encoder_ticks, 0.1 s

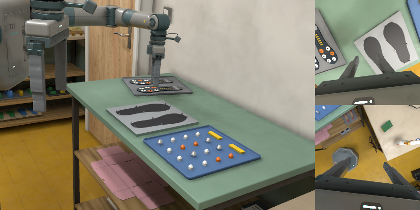R joints 4 125 3 123 -56 78 -152, 394 -456 321, 0 0 -100, 0 -100 0, 128. L joints 85 56 -82 105 -92 94 -120, 581 343 127, -1 0 -100, 19 -98 0, 67. Torso joints 721. Base. Camera 654 -1183 595, -3 93 -36, 100 6 7
2097,3468,2080,3442,1407,2933,323,128,3013,2687,1109,3248,1006,3115,686,67,721,0,0,2048

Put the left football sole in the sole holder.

2096,3468,2080,3442,1407,2933,323,128,2990,2735,1109,3186,986,3091,602,67,721,0,0,2048
